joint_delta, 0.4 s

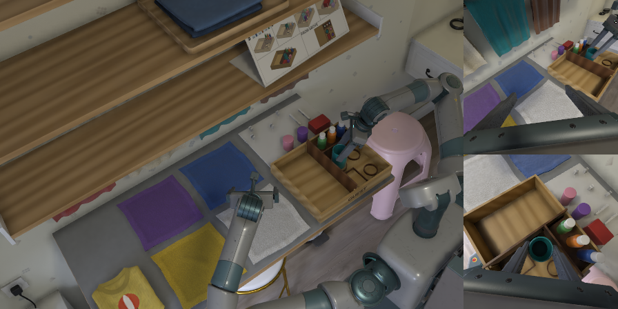R joints 103 52 -78 131 -83 85 -138, 505 -171 97, 28 25 -93, 64 -77 -1, 58. L joints 106 69 -67 126 -77 72 -161, 532 244 230, 51 -50 -70, -70 -71 0, 128. Torso joints 548. Base. Camera -200 830 1588, 52 -36 -78, -66 -75 -8

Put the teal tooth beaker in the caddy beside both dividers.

R490499496503487495502496 B500500500
